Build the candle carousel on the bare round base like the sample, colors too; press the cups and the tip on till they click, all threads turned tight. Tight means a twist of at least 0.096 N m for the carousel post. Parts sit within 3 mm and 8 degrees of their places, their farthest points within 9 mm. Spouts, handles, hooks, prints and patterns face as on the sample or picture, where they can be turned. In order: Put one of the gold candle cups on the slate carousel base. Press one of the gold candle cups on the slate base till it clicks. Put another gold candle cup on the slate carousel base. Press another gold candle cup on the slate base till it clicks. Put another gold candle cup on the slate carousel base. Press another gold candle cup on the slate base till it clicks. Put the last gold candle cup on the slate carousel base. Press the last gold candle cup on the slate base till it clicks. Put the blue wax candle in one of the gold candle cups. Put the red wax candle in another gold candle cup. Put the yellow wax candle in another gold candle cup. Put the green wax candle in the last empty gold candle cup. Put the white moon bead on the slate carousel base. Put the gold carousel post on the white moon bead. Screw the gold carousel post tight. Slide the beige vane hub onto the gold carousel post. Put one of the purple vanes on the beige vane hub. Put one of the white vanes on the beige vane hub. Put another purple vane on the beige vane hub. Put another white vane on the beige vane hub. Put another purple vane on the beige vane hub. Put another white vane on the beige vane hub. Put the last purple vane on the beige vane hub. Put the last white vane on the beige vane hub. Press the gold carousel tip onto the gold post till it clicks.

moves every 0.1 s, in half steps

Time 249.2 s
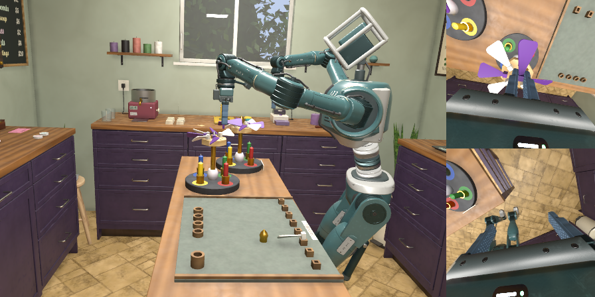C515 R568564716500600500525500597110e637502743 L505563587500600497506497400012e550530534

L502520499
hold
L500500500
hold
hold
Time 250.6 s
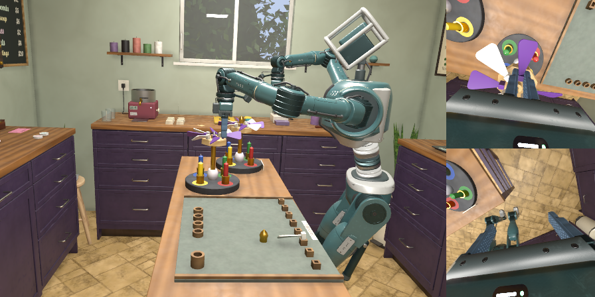C515 R568563716500600500525500597110e638502743 L504576587499600501505501400012e551536530

L500526500
hold
L497516499
L497510499
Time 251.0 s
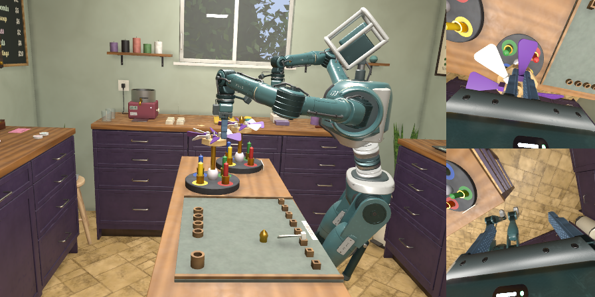C515 R568564716500600500525500597110e637502743 L504577588499600501505501400012e551536530

L497504499
L499500498
hold
hold
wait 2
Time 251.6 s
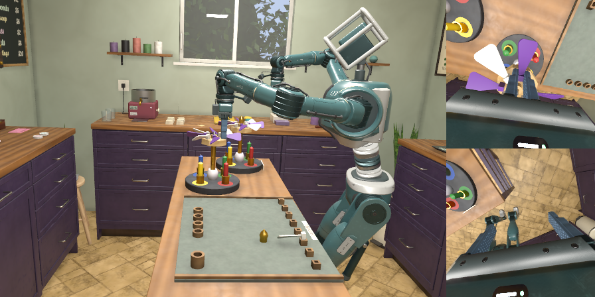C515 R568564716500600500525500597110e638502743 L504577587500600501505501400012e551536530

hold
L497500499
L497500499500500500500
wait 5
L497502499500500500510
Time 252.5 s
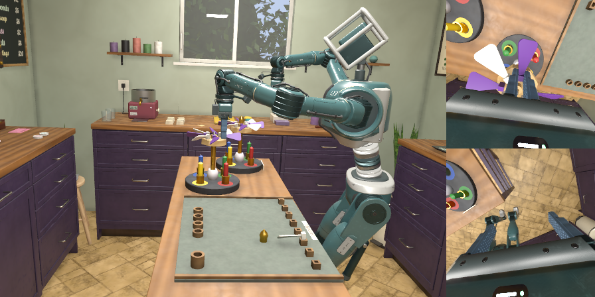C515 R568564716500600500525500597110e638502743 L504577587500600501505501400012e551536530

L497502499500500500503e503490498
L499498498e502492499
L500484500e499492503
L502470499
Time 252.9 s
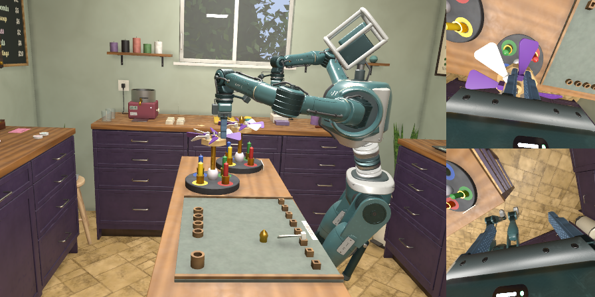C515 R568564716500600500525500597110e637502743 L504576587501600501505501400015e551535530

L505460492499494503500
L509462480498484501512
L517478463500470500500
L524496445501456502500
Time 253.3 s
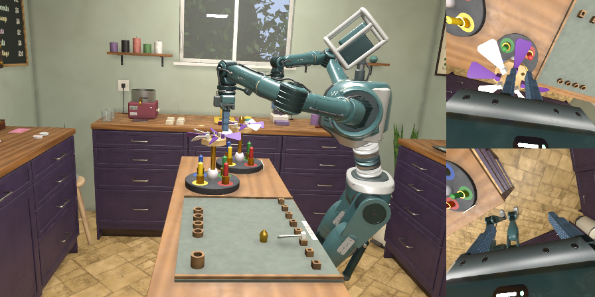C515 R568564716500600500525500597110e637502743 L506569583500600501516501401024e553533527

L531512429499442503500
L536522418498434501500
L538528414498432501500
L540528413498432501500e566514435
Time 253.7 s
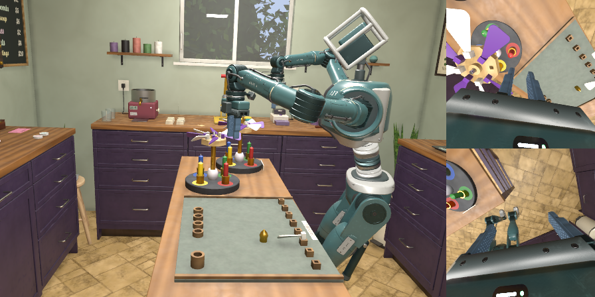C515 R568564716500600500525500597110e638502743 L512572569498600500553501415027e564537514

L540528413498430501500
L540528413498430501500
L540530413497430499500
L539528412497430499500
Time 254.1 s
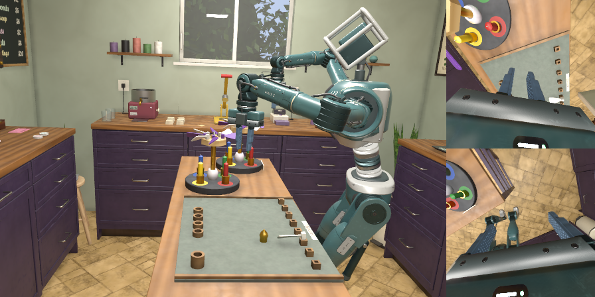C515 R568564716500600500525500597110e638502743 L522579548498600498591501458027e578541502

L540528413498432501500
L540528413498432501500
L540528413497430499500
L540528413497430499500
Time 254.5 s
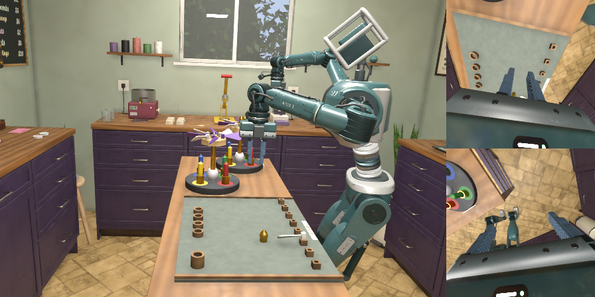C515 R568564716500600500525500597110e638502743 L530584532499600496600501501027e594546495

L540528413497432499500
L540528413497432499500
L541528415497430499500e561518492
L543528414498430497500e558522494
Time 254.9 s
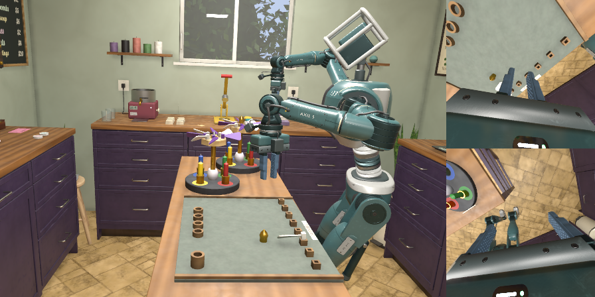C515 R568564716500600500525500597110e638502743 L538590514501600495586501550027e608549492

L541530415499432498500
L540530413497432499500
L541528415496432498500
L541528415499432498500
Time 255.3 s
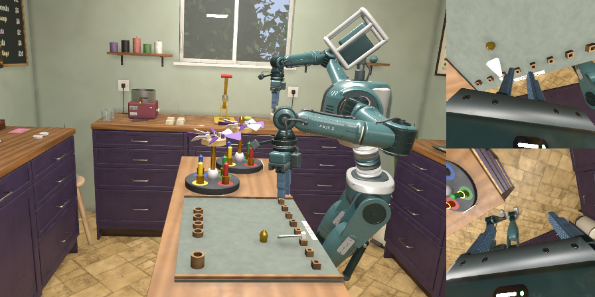C515 R568564716500600500525500597110e638502743 L548598494506600496545501589027e619552492

L539532419499434498500
L536534425499440498500e523510502
L528538440499452498500
L522542456499464498500
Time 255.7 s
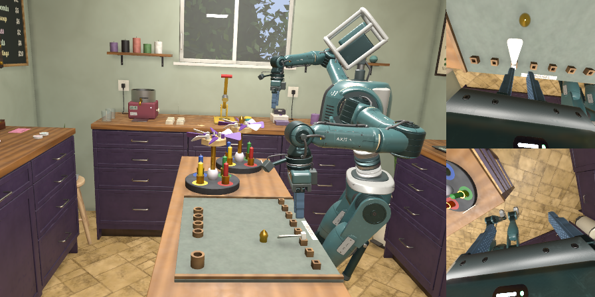C515 R568564716500600500525500597110e637502743 L555604480508600500506500600027e625554492

L513540475499480498500
L504534491
L500518500
L498506501498500501500
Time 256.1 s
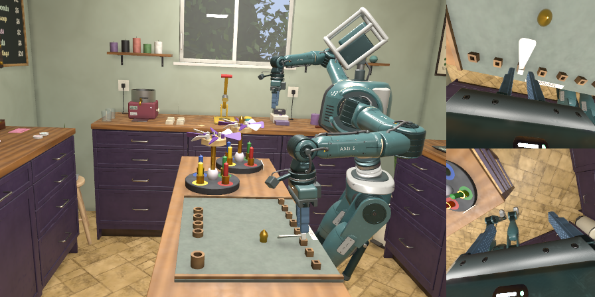C515 R568564716500600500525500597110e638502743 L557612475509600500494500600027e625554492

L500500500
hold
hold
hold
L501512502503500501500
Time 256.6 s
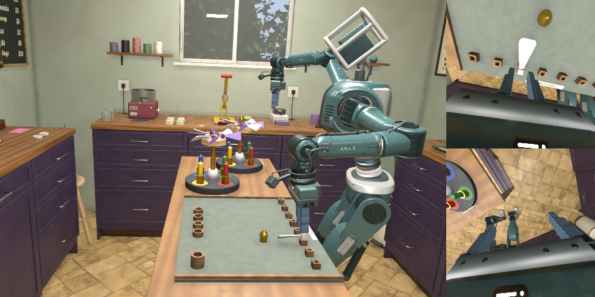C515 R568564716500600500525500597110e637502743 L557612475509600500493501600027e625554492

L504524502504502502500
L504530500
L502526499500500500474
L500518500
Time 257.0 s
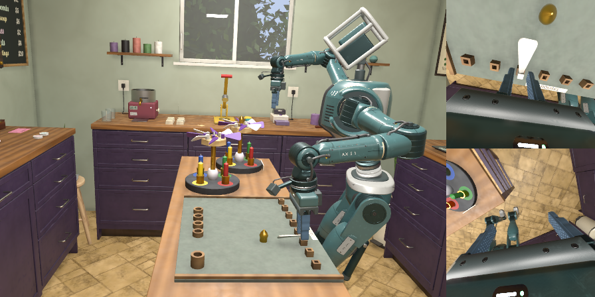C515 R568564716500600500525500597110e637502743 L558617475508600501494499600026e626554492

hold
hold
hold
hold
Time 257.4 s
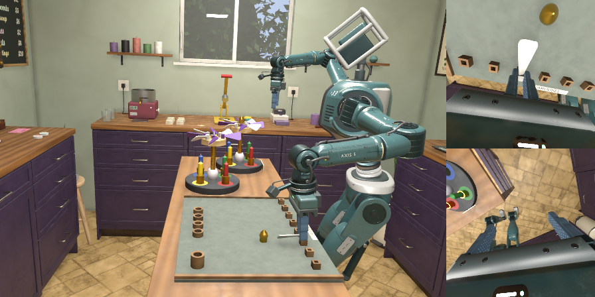C515 R568564716500600500525500597110e637502743 L558618475508600501494499600012e625554492

L500496500
L500484500
L498468501e503504501
L496452505500506500500e503504501
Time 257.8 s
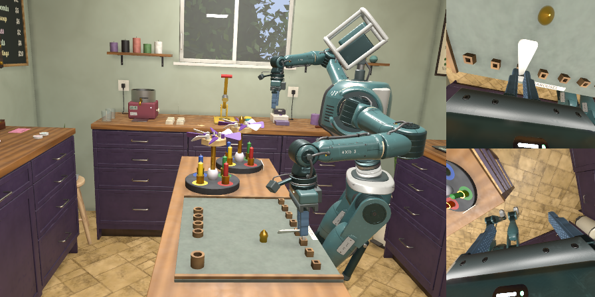C515 R568564716500600500525500597110e637502743 L558615475508600501494499600011e626554492

L493444511503512501500
L487448525502524499500
L480458536500538500500
L473464550500556500500
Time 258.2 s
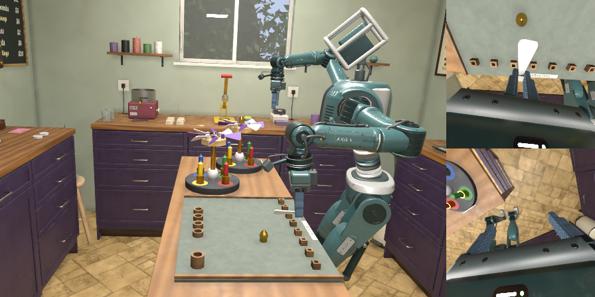C515 R568564716500600500525500597110e638502743 L555604480508600500511499599011e625553492

L467464563503568501500
L462466571503576501500e466494498
L462468571501576502500e464498499
L462468571500576500500e460496499
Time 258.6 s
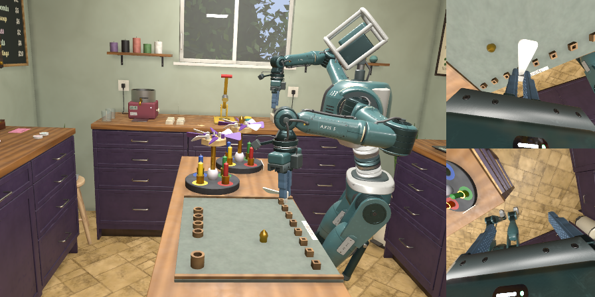C515 R568564716500600500525500597110e638502743 L547596496506600496566499575011e618552492

L461468574502576499500
L461470574504578500500
L460470572504578500500
L462468571502578499500
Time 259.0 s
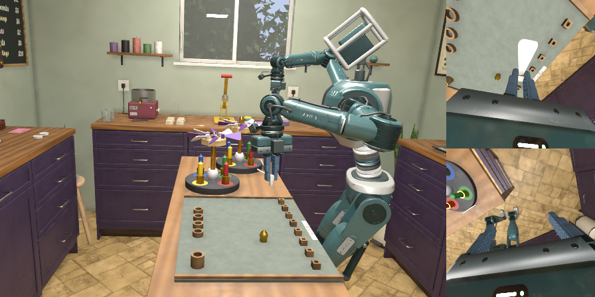C515 R568564716500600500525500597110e637502743 L539590509504600495594498534011e608549492

L463468573502576499500
L461470574503576501500
L461470574503576501500
L461468574502578499500
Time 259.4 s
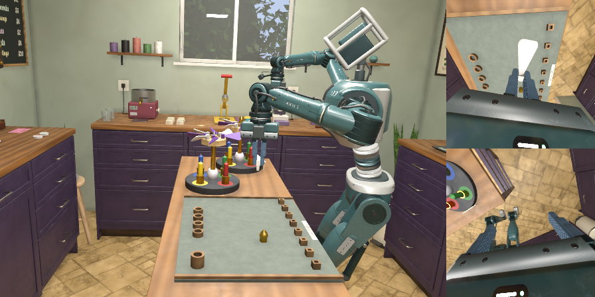C515 R568564716500600500525500597110e638502743 L530582527500600495596498472011e596546495

L460468572502578499500
L462468571502576499500
L463468573502576499500e439476531
L463470573502578499500e440474533
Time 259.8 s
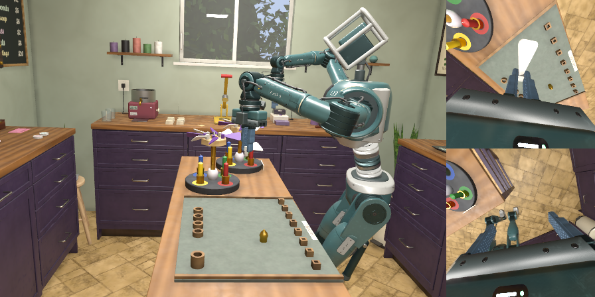C515 R568564716500600500525500597110e638502743 L522575542499600495565497424011e582542500

L461468574502578499500e441474537
L461470574501576497500e441476542
L463470573501576497500e441474549
L463470573499578498500
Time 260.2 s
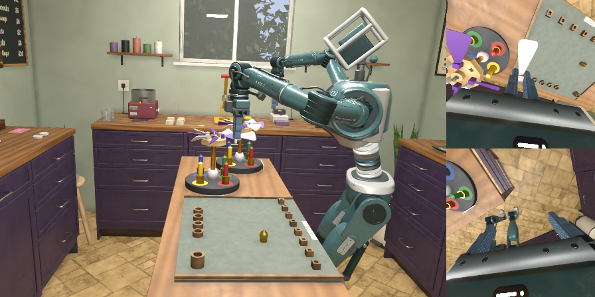C515 R568564716500600500525500597110e638502743 L514569557498600496514497401011e569537509

L463468573500578500500
L463470573502578499500
L464472570501576497500
L467480563499568498500
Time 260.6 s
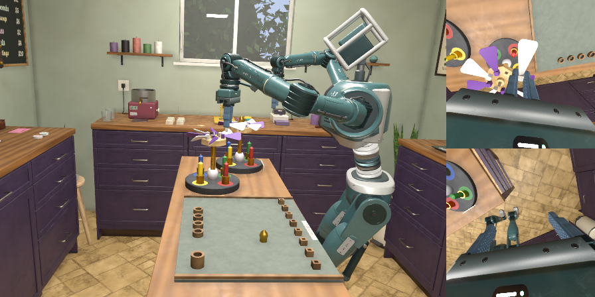C515 R568564716500600500525500597110e638502743 L506562573498600497459497409011e558532521

L471488556500558500500
L479502542500546500500e481492531
L484514531500534500500
L492524517500518500500
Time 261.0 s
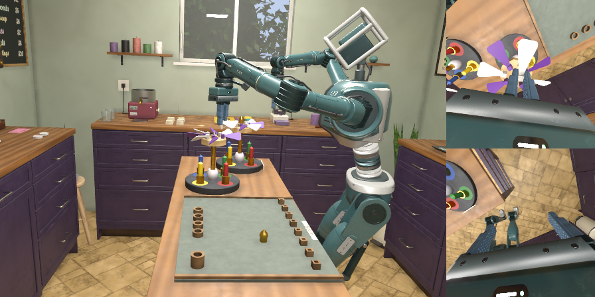C515 R568564716500600500525500597110e637502743 L502563581497600498433497426011e552531529

L497530507
L499520498501500502500
hold
hold
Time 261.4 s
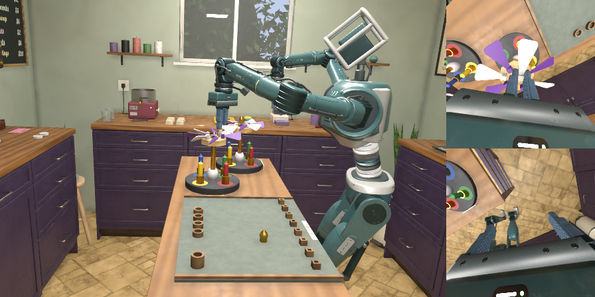C515 R568564716500600500525500597110e637502743 L502567581497600498433496426011e552533529

hold
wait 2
L500508500501502497500
L499514503501504494500e492528505
L499514503e482566513
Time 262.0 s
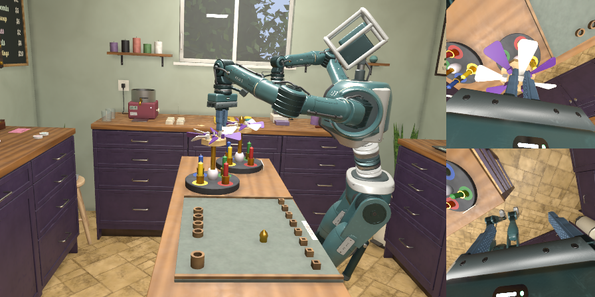C515 R568563716500600500525500597110e638502743 L502568581499600499431498427011e551535529

L502510499502500496500e486564511
Le497532502
hold
hold
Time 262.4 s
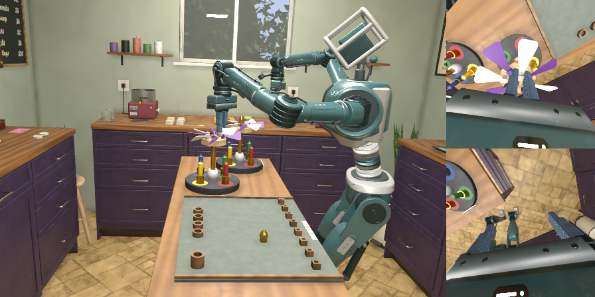C515 R568564716500600500525500597110e637501743 L502569581500600500432500427011e550543531

hold
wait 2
L500500504 B499502500
L499500510 B498505500
L498500515 B498507500
